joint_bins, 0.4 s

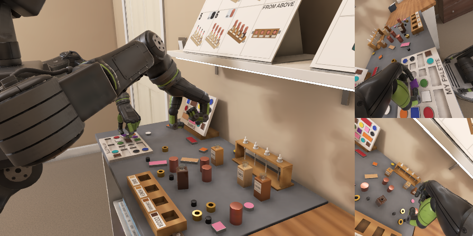R joints 144 78 -124 127 -97 74 -131, 411 -309 213, 0 1 -100, 100 2 0, 18, tips 17 24 106, 17 70 108, 6 43 74, -10 40 66, -21 39 60. L joints 102 62 -117 122 105 -45 -20, 350 170 32, -16 6 -99, -30 95 10, 12, tips 18 -28 107, 18 -65 108, 6 -45 63, -10 -43 56, -22 -41 51. Torso joints 315. Base. Camera 127 -876 448, 38 87 -31, 91 -42 -4

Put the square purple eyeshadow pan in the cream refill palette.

128 128 128 128 128 128 128 47 128 128 128 128 128 128 128 128 128 128 128 128 128 128 128 118 101 139 119 150 111 91 0 128 128 128 128 128 128 128 128 128 128 128 128 128 128 128 128 128 128 128
